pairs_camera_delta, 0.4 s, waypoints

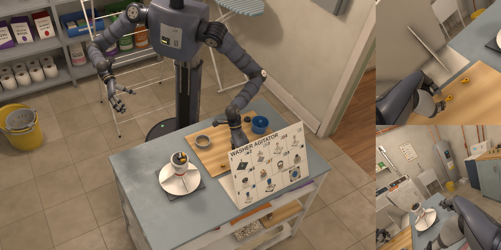R -285 -118 1689, 83 53 17, -30 70 -65, 96, tips 15 -12 123, 21 106 124, 4 106 125, -13 107 122, -28 104 102. L 241 142 1772, -2 68 73, -41 -67 62, 7, tips 15 -31 125, 15 -62 126, 7 -44 74, -10 -40 66, -21 -39 60. Base. Camera 1455, 2 -68 -73

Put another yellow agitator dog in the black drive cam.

R: position x=-1 y=+1 z=+0 | L: position x=+0 y=+19 z=+21 rotation rx=+0.0 ry=-0.6 rz=-0.7 grip=+1 thumb thumb_x=+0 thumb_y=+0 thumb_z=+0 index index_x=+0 index_y=-1 index_z=+0 middle middle_x=+0 middle_y=+0 middle_z=+0 ring ring_x=+0 ring_y=+0 ring_z=-1 little little_x=+0 little_y=+0 little_z=+0 | base forward=+0 left=+0 turn_left=+0.0
